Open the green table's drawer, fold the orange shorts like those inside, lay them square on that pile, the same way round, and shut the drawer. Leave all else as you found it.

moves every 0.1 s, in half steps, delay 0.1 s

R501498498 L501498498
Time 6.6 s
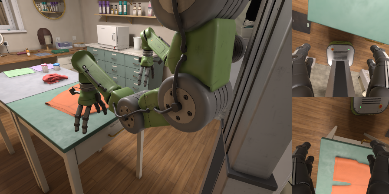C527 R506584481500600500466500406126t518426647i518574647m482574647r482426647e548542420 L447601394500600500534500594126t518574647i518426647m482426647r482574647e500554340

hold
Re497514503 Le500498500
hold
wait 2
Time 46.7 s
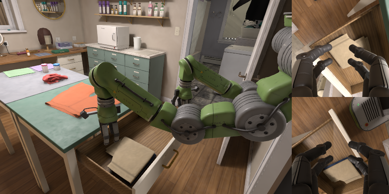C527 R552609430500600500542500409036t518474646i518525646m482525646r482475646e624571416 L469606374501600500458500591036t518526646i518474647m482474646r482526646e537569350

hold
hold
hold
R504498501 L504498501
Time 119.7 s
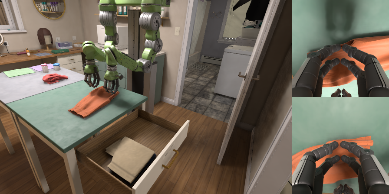C527 R413610515502600494556504583003t519489646i518507647m482508647r482491647e424573588 L450611492494600500444496417002t518511646i518493647m482492647r482508646e502579542

R517504566506500499500t500508496i500485492m500485492r500515492 L520504563t500498500m500498500r500502500
R516504554506500499500t499500500i500498500m500499500r500501500 L516502554503500497500t500497500i500501500m500498500r500502500
R512504538t500502501i500501501m500499501r500501501e507488535 L512504540t500497500i500501500m500499500
R509504527t500501501m500500501r500500501 L509504529t500497500i500502500
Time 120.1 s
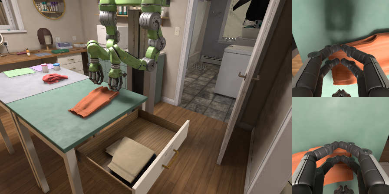C527 R417611528503600497556501583000t518490646i518504646m482507646r482493646e426573600 L454612504496600502444499417000t518508646i518494647m482491647r482509647e509579550

R506510517t500503500 L507508519t500496498i500509496m500508497r500492497
R504516509t500503499i500496498m500496498r500504498 L503516514t500484491i500526485m500525486r500475486
R503524505t500514493i500478488m500479488r500521488 L502524510t500480488i500531480m500530482r500470482
R503530505t500525485i500464475m500465475r500535475 L501530506t500487493i500521488m500518490r500482490
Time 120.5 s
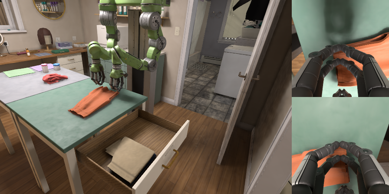C527 R418614531503600498556500583000t518492646i518505647m482506647r482493647e427573605 L455614508496600502444500417000t518506646i518496646m482495645r482505645e512580552

R505534503t500519489i500472482m500472482r500528482 L501534506t500495497i500510495m500508496r500493496
R505534503t500519489i500472481m500472482r500528482 L499534504t500500499i500503499m500500499r500499500
R502520501t500528481i500461468m500460469r500539469 L499522502i500503498m500501499
R502506501r500540469 L500506502t500487494i500519489m500517491r500483491
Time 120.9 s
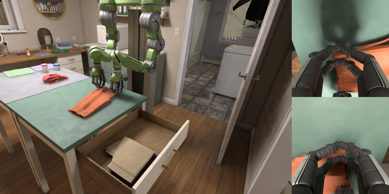C527 R418621531503600498556500583000t518493646i518503646m482505645r482495645e427576606 L455621509496600503444500417000t518508646i518496646m482494645r482506645e514583553

Rt500528481 Lt500476486i500534476m500532478r500468478
Rm500460469 Lt500471481i500540468m500538471r500462471
Lt500499501i500502501m500500502r500500502e505464505
Li500502501r500500502e505464505
Li500504501m500501502r500498502e505464505
L502502500t500495500m500505500r500495500
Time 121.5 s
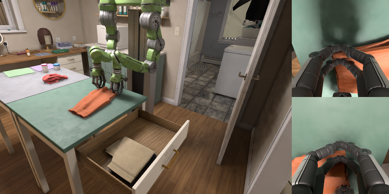C527 R419621531503600498556500583000t518494645i518503646m482504645r482495645e427576607 L455621509496600502444500417000t518508647i518495647m482494646r482507647e514583554

Lm500506500r500494500e505466505
Lt500493499r500494499e505466505
Lt500492496i500513494m500510495r500489495e505466505
Lt500480489i500530482m500528483r500471483e505466505
